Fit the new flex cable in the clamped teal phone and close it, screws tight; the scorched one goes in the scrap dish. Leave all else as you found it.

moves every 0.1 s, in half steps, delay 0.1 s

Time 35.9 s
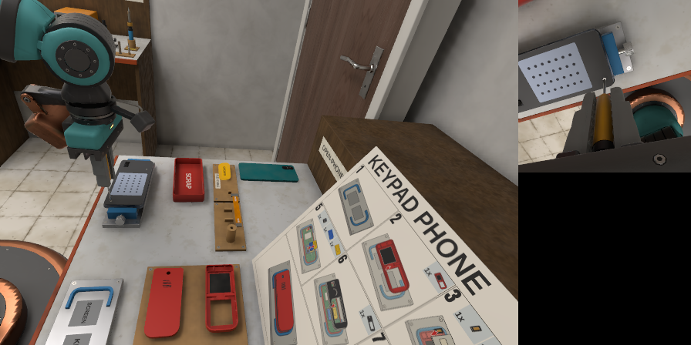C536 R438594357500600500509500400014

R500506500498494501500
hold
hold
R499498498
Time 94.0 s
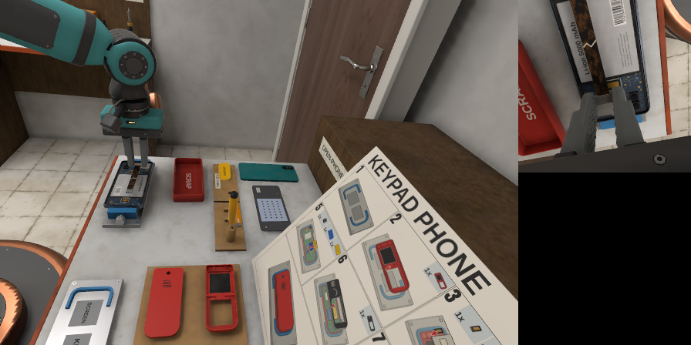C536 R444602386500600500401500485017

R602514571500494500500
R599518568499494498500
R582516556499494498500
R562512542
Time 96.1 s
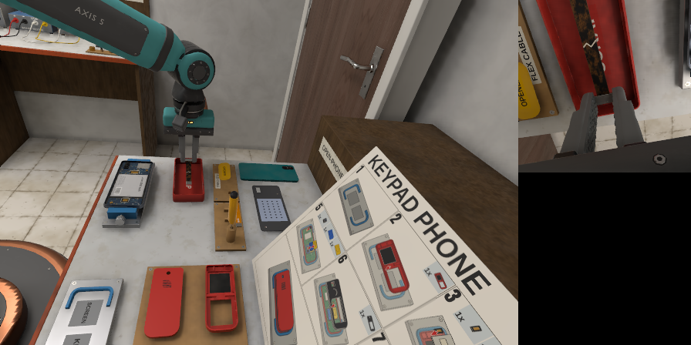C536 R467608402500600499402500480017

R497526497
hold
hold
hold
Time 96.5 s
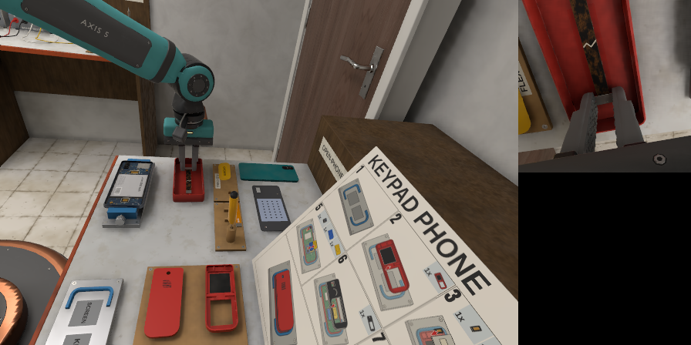C536 R467614402500600499402500480017

R499498498500500500510
R499498498500500500506
hold
hold
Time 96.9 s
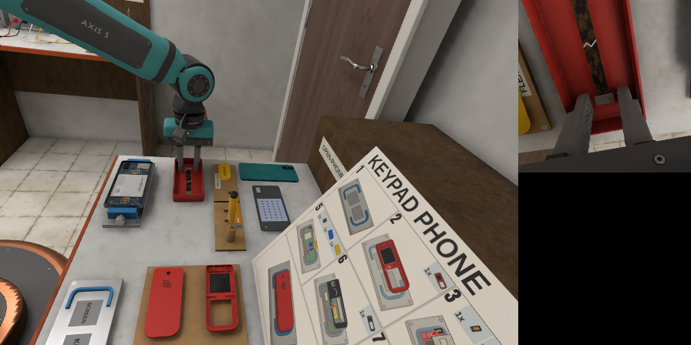C536 R467614402500600499402500480023

R499494498
R499478498
R499460498
R505446493
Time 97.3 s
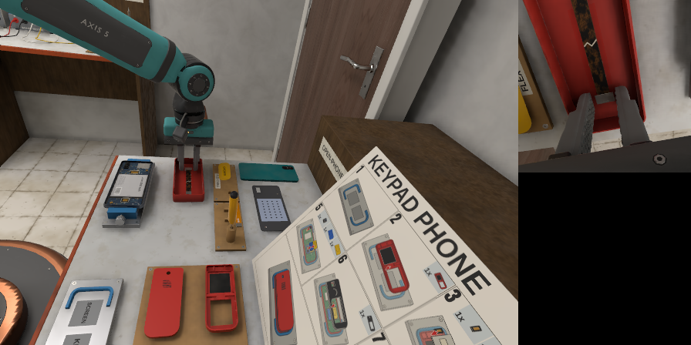C536 R467613402500600499402500480023

R515444484
R546458464
R573474443500502500500
R595492427
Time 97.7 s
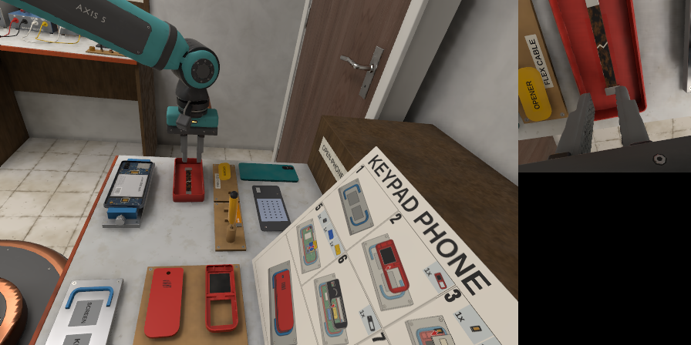C536 R471605399500600499402500480023

R606504418500504500500
R608508414
R606510415
R588508428502502499500
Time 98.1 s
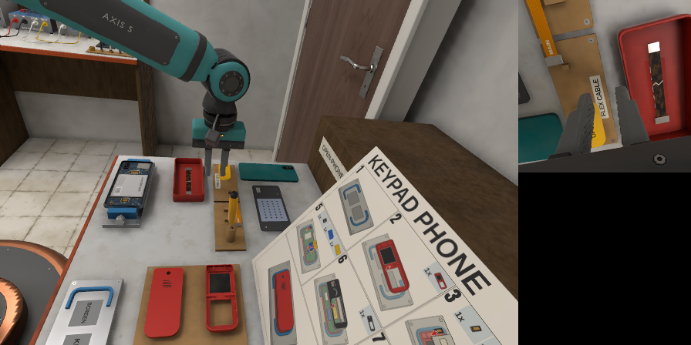C536 R488605387499600500402499482023

R568508445
R540504466
R519500482499500498500
hold
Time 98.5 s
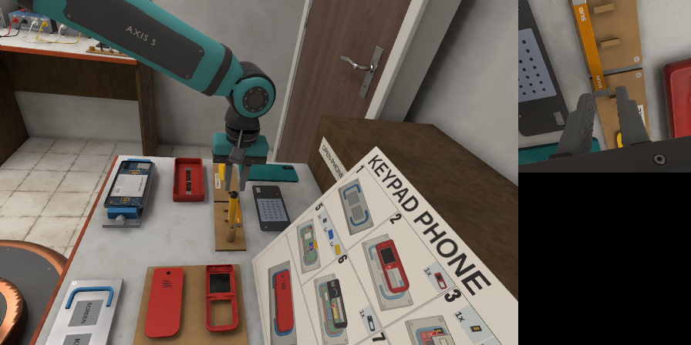C536 R498607379499600501402500482023

hold
hold
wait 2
R500510500500502500503
R500522500501504502500
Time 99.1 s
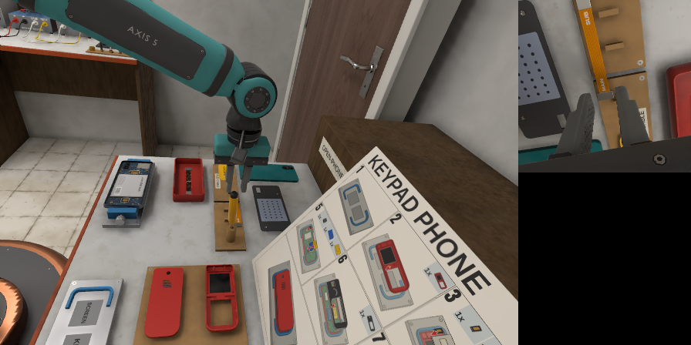C536 R499607378500600500402500482023

R500528500
R499526498
R499520498502502499500
R499516498
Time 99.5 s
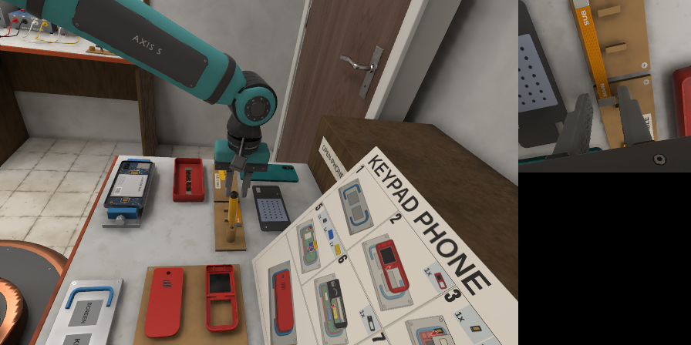C536 R499611378499600500401499484026

R499510498
hold
hold
hold
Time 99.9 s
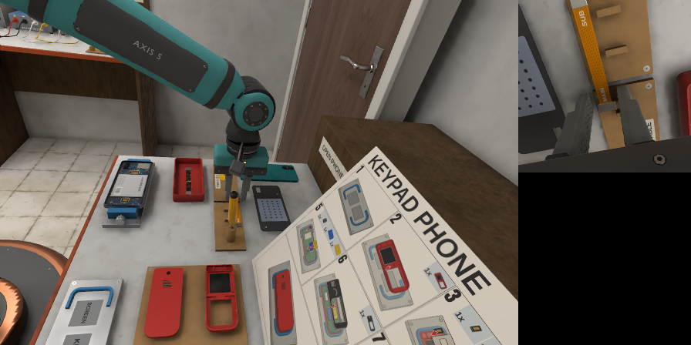C536 R499613378500600501401500484026

R499498498500500500496
hold
R499498498500500500496
hold
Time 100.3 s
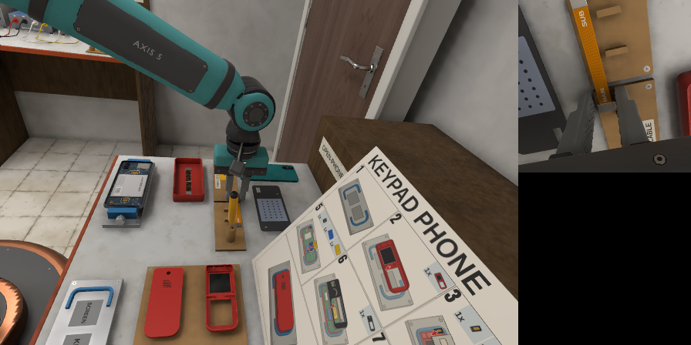C536 R499613378500600501401500484018

R499496498500500500496
hold
R499496498500500500496
R497498500
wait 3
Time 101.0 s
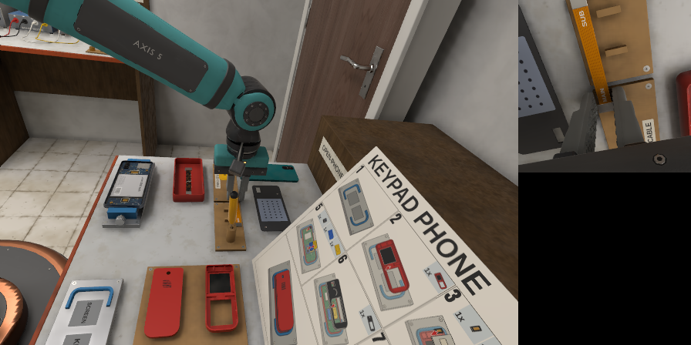C536 R499613378500600501401500484017

R499482498
R496468498
R479454500
R456448501
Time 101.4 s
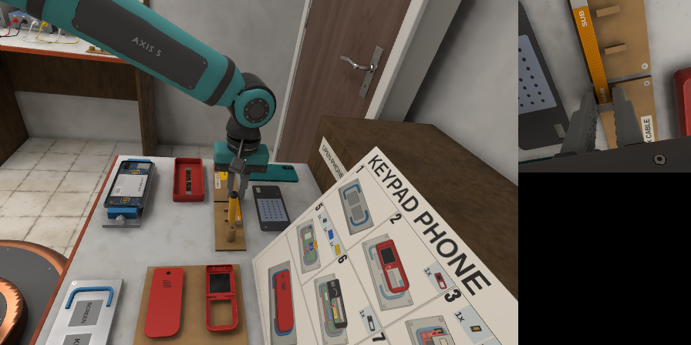C536 R499611378500600501401500484017

R420452502
R392460505
R372468507
R362476507
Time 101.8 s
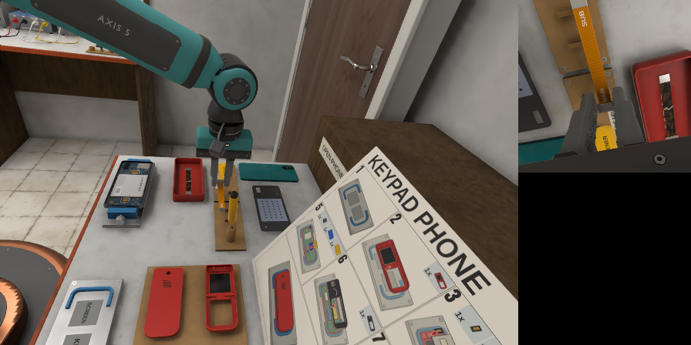C536 R487604379500600501401500484017

R360478506
R359480507
R359480507
R359482507500502500500
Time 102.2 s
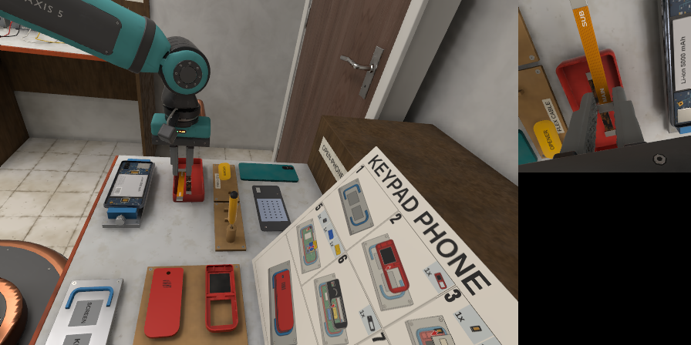C536 R465601380500600500401500484017

R366494506
R380506504
R413524503
R449532502
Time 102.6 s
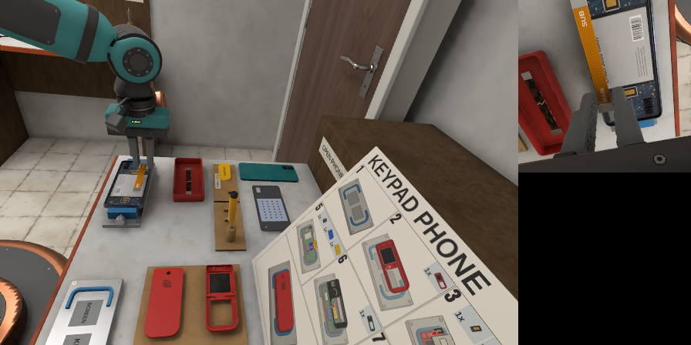C536 R445600381501600500401501485017

R477528501
hold
hold
R497500500
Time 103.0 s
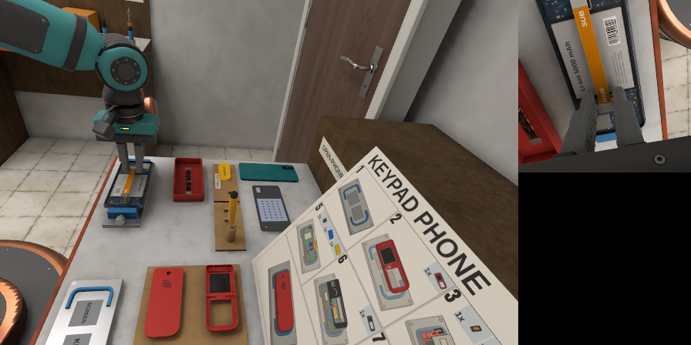C536 R441604381500600500401500485017

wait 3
R499502498
R499508498501500502500
R499512498
R497512500
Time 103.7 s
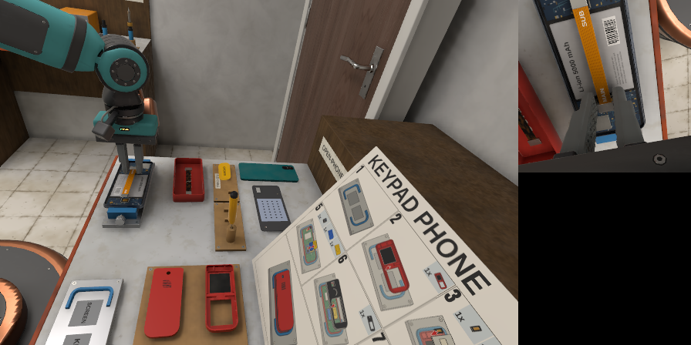C536 R441605381500600500401500485017

hold
hold
hold
R499498498
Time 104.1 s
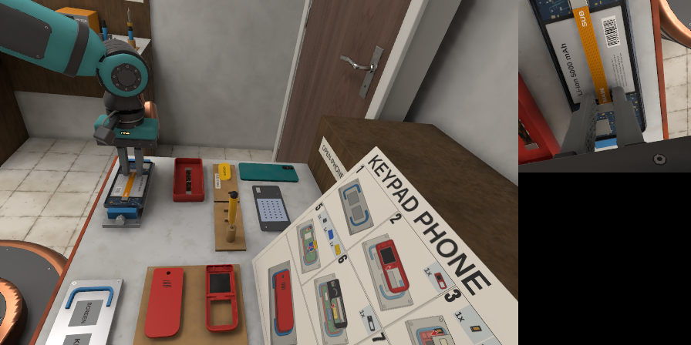C536 R441607381499600501401499485017

hold
hold
R499498498500500500510
R499498498500500500507
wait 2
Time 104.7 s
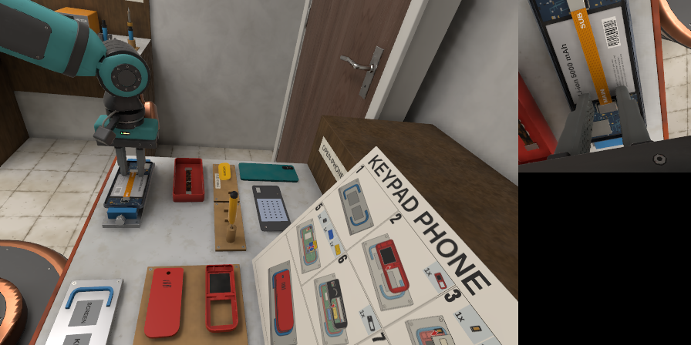C536 R441607381499600501401499485024

R498492501
R497482500
R499474498500510500500
R499476493500530500500
R500482487497556500500
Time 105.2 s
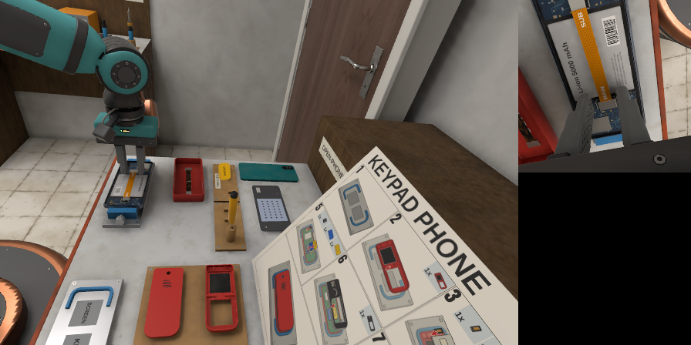C536 R441605381499600501401499486024

R502492480497582500500
R502496477497600500500
R502500477500610500500
R502500477500612500500
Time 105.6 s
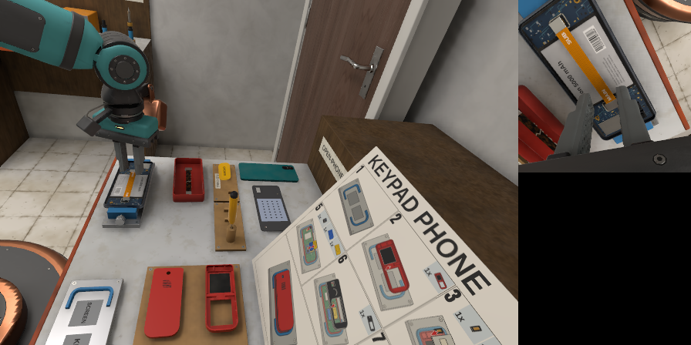C536 R441603379499600500403499523024

R502502475499614498500
R502502475499614498500
R502502475499614498500
R502500477499604498500
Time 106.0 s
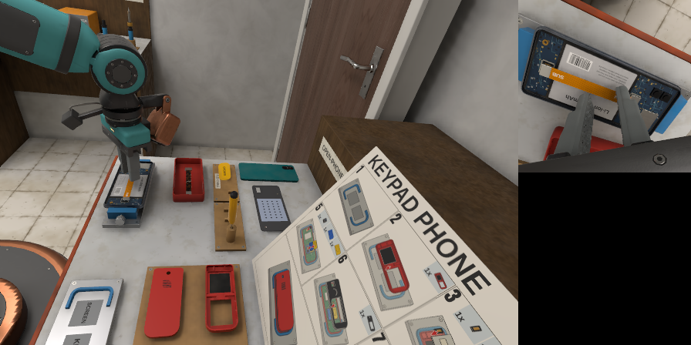C536 R442604375499600500434500575024

R500500482500586500500
R500500487500560500500
R499498493500534500500
hold
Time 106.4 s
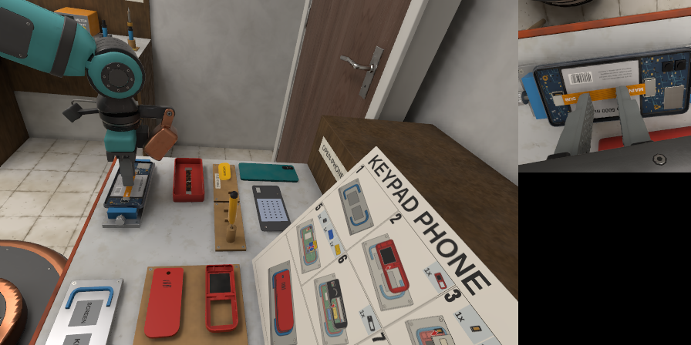C536 R442604372500600500479500598024

hold
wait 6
R498500501
hold
hold
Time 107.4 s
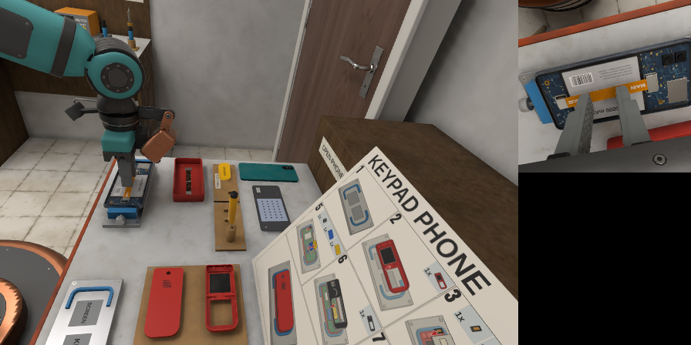C536 R442604372500600500485500599024

R498498501500500500540
R497498500500500500540
R497498500500500500540
R499498498500500500530
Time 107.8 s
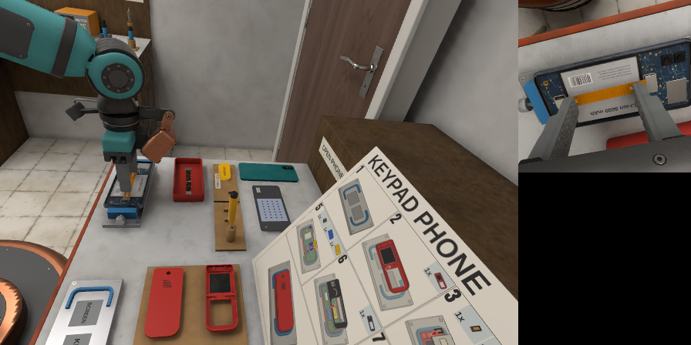C536 R442604372500600500485500599064

hold
hold
R498500501
R497506500
R497510500
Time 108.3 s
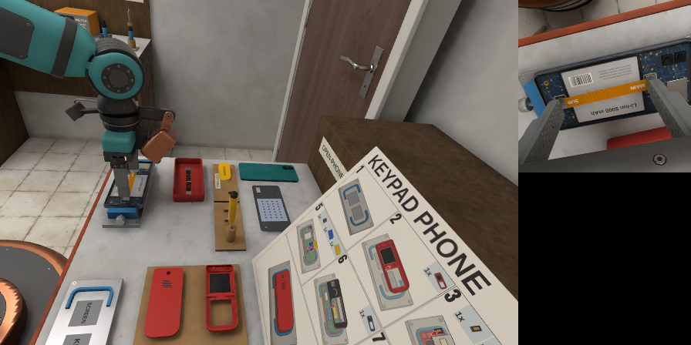C536 R442604372499600500485500599086

R499514498
R500514500
R498514501
R498512501
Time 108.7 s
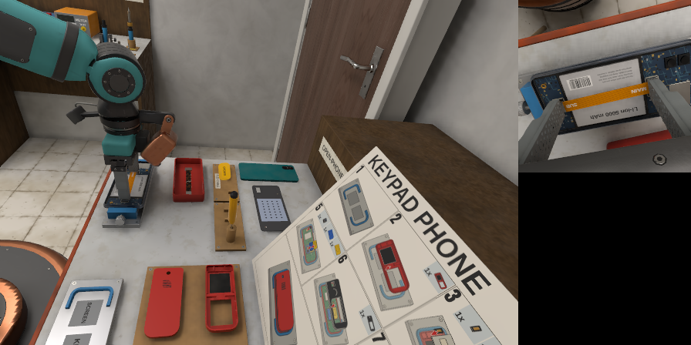C536 R442606372500600500485500599086

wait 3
R498500501
R497490500
R497482500
R497476500
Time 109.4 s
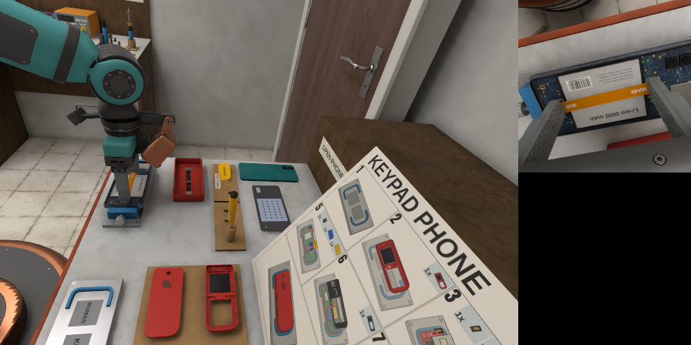C536 R442607372499600500485500599086

hold
hold
hold
hold
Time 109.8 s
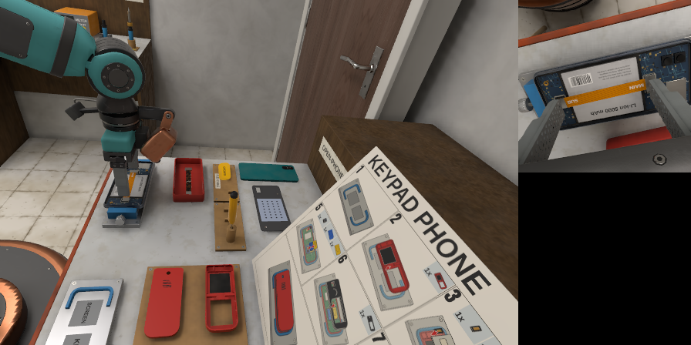C536 R442604372500600500485500599086

R500506500
R500514500
R500520500
R497518500
R497512500
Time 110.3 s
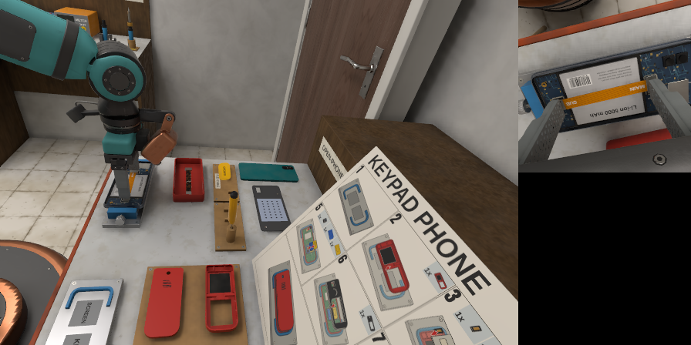C536 R442606372499600500485500599086

hold
R497504500500502500500
R497504500500504500500
R497504500500506500500
R497504500500506500500
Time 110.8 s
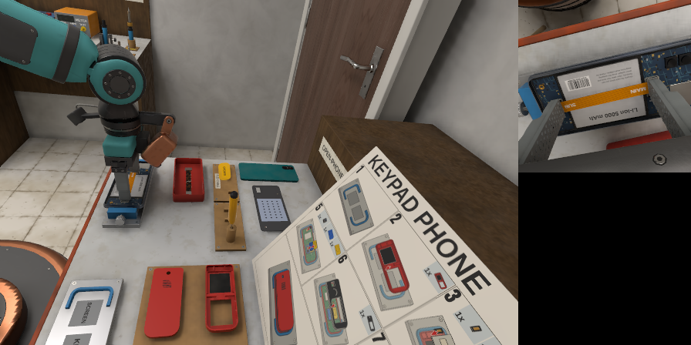C536 R442607372500600500485500599086

hold
hold
hold
R497488500
R500474500
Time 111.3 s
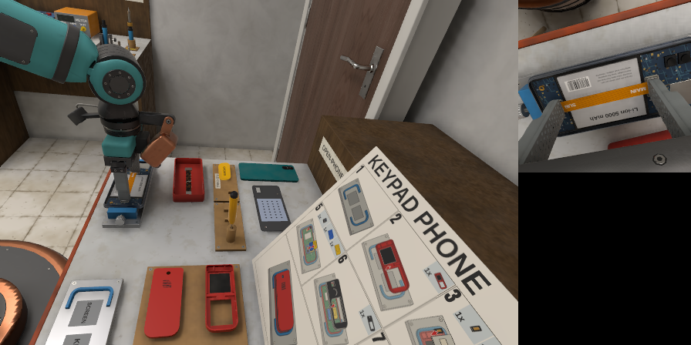C536 R442607372500600500487500599086

R518462500500490500500
R541460502500476500500
R579474504500454500500
R609492505500436500500
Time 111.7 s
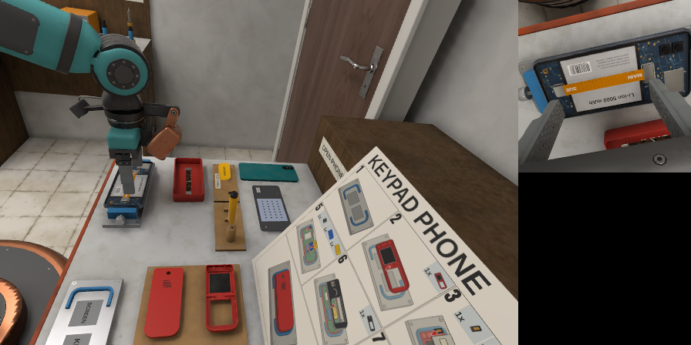C536 R446602372500600500481500598086

R633506505500422500500
R644514506500416500500
R649518505500412500500
R649518505502412499500
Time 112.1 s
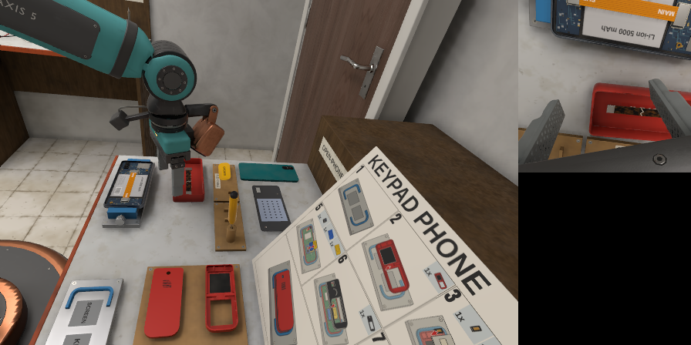C536 R466602373499600500443500582086

R649518505500410497500
R649518505500412497500
R649518505500410497500
R649518505500412500500
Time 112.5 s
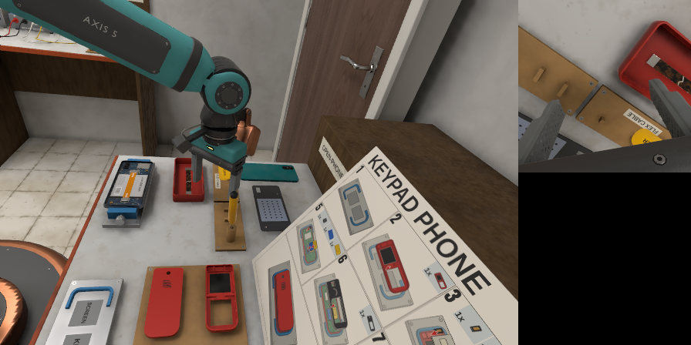C536 R490606374500600500411500546086

R643518505500414500500
R634516504500420500500
R609512502502434499500
R581508502502452499500
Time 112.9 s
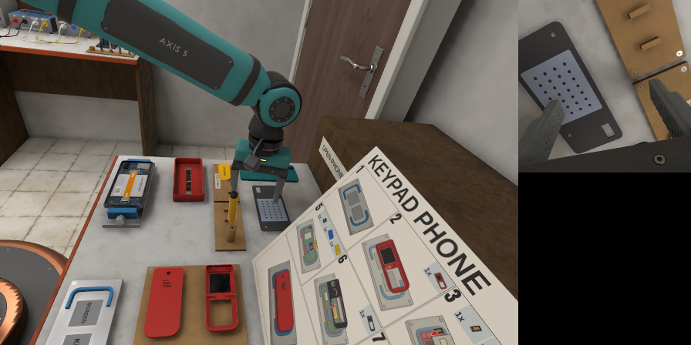C536 R512609375499600500400499502086

R545504501500472497500
R521500500
hold
hold
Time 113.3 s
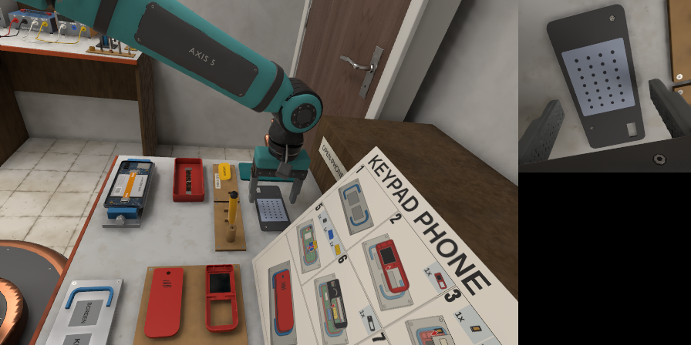C536 R520610376500600500401500485086

R499498498500500500500
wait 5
R497496497
hold
hold
R499508498500500497497
R499518498
R499524498499500496500
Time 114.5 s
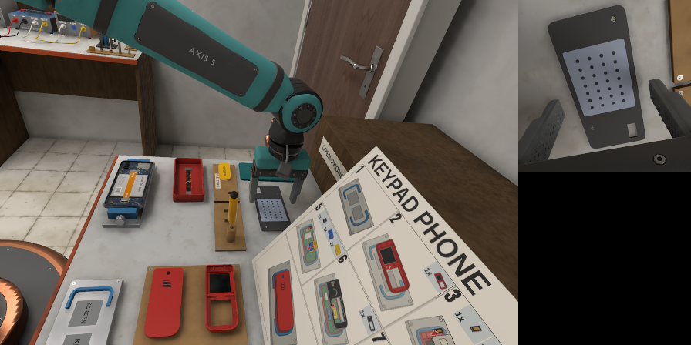C536 R520610376500600500401500485083

R499522498
hold
hold
R499500498
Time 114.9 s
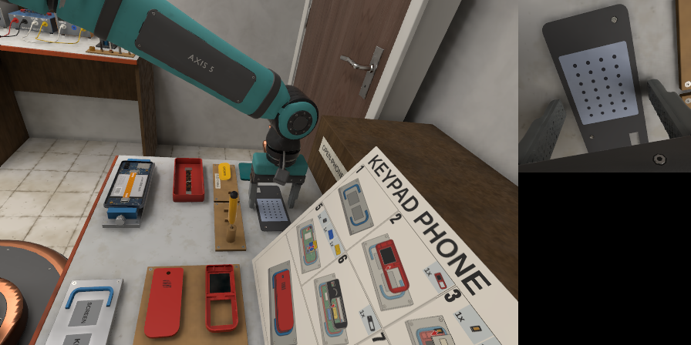C536 R520614376502600499401502485083

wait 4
R497498500
hold
hold
R499498498500500500496
hold
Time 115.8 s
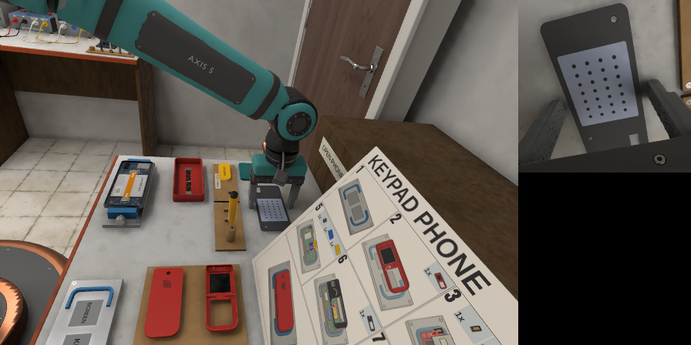C536 R520614376502600499401502485083

R499498498500500500496
R499496498
R499496498502500499496
hold
